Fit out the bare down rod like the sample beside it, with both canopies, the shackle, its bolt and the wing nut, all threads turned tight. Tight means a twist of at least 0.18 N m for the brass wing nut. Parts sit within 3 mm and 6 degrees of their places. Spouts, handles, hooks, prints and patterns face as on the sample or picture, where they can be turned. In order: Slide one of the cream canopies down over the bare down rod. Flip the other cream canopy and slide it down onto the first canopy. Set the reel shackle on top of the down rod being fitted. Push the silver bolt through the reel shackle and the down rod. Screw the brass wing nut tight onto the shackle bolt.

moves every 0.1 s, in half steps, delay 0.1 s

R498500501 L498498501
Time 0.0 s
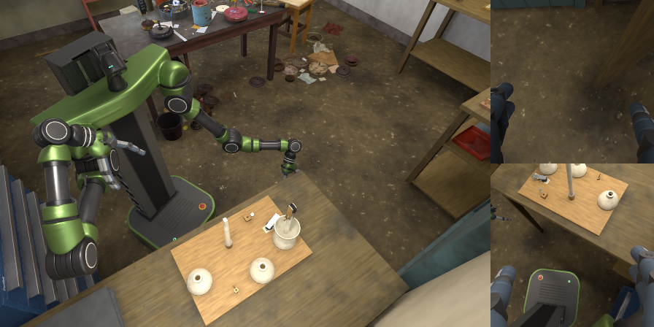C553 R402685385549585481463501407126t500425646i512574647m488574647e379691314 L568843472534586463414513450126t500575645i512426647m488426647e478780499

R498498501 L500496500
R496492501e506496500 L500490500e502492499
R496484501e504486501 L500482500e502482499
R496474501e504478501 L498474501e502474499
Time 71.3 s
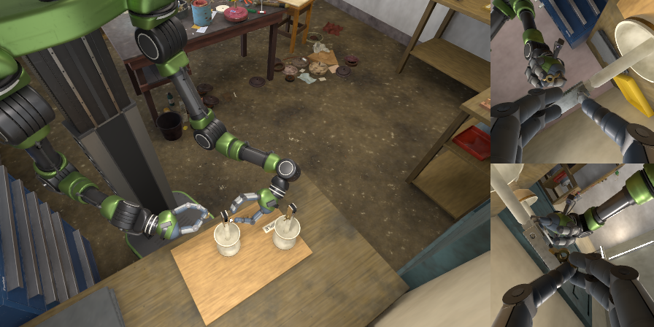C553 R464704354593500537466457584000t500495645i512505646m488503645e331702392 L490714359410504457531576443022t500520646i512481647m488481647e462702439

L481496494
Rt500508496 L480500492
L480500492
L483500495
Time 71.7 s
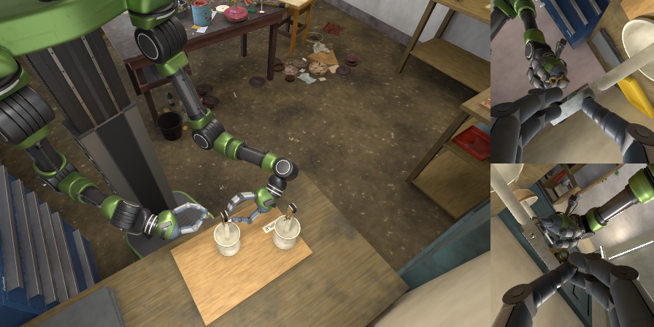C553 R464704354593500537466457584000t500495645i512505646m488503645e331702392 L488713358410504457530576443022t500520646i512481647m488481647e461702440

L489498498
L491498499
hold
Lt500501500
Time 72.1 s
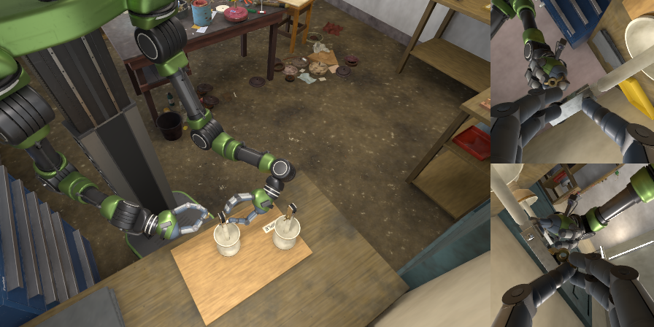C553 R464704354593500537466457584000t500495645i512505646m488502645e331702392 L486713357410504457530576443022t500520646i512481647m488481647e459703440

hold
hold
R499504496500498500500 L496500499
R503508490500496500500
R509518478499492498500 L495500498
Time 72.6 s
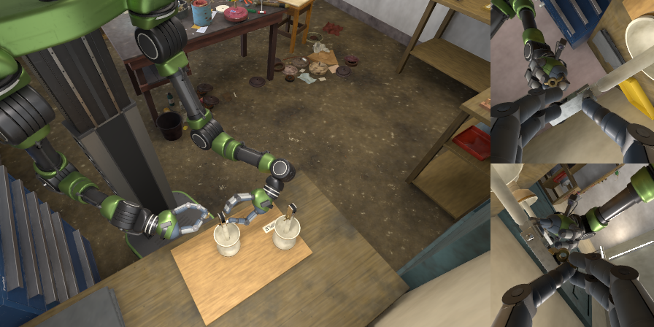C553 R464704354593500537466457584000t500495645i512505646m488502645e332703392 L485713357410504457530576443022t500520645i512481647m488481647e459703440

R513524470501488496500
R517530464501484496500 Lt500502501
R519528463501484496500 L494498500
R517524470499486498500 L494498500
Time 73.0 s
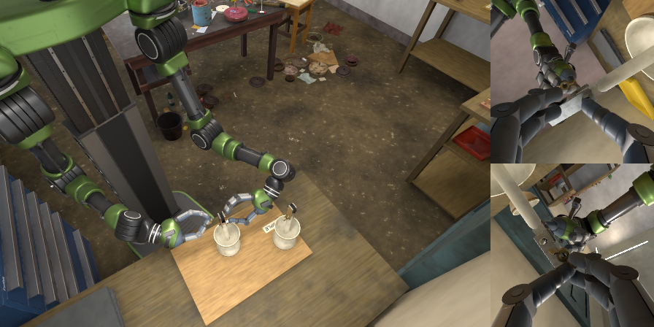C553 R466708350590498543460458581000t500495645i512505646m488502645e339705391 L485713357410504457530576443021t500519645i512481647m488481647e459703440

R514516480499490498500
R510508492 Lt500503501
hold
R501500502
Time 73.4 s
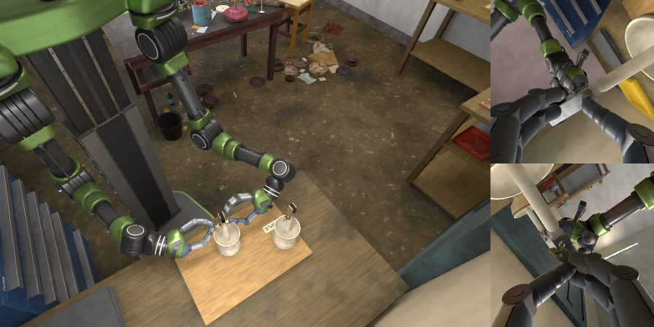C553 R470712346587497550454458578000t500495645i512505646m488502645e346707387 L485713357410504457531576443021t500519645i512481647m488481647e459703440

hold
hold
Lt500503501
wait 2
R499500503
R499504503501500497500
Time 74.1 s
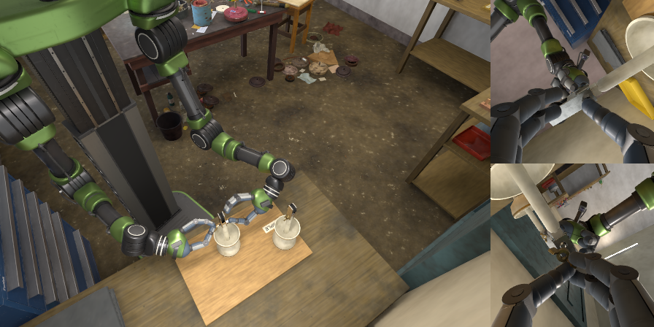C553 R470712346587497550454458578000t500495645i512505646m488502645e346707387 L485713357410504457531576443022t500520645i512481647m488481647e459703440

R499506504
R500508506501502497500
R502504506
R504502505 Lt500504501
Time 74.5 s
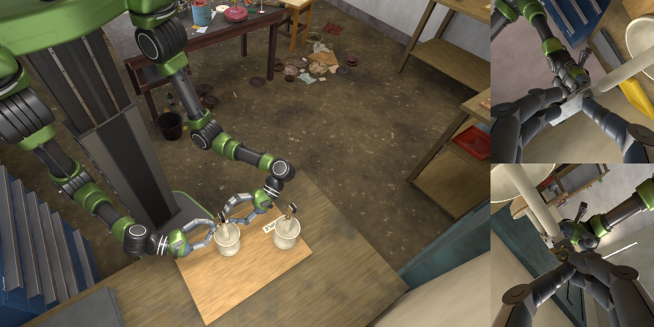C553 R470713347587496549454458578000t500495645i512505646m488502645e346707387 L485713357410504457531576443022t500520645i512481647m488481647e459703440

R506500504
R506500504
R504500505
R503498503
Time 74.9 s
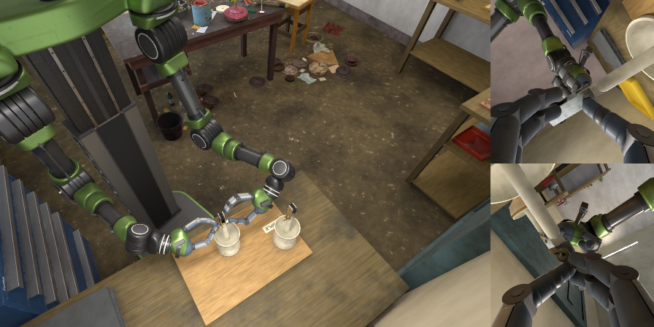C553 R472713348587496549454458578000t500495645i512505646m488502645e346707386 L485713357410504457531576443022t500520645i512481647m488481647e459703440

R503498503
hold
R498498501 L498498501500500500500
hold
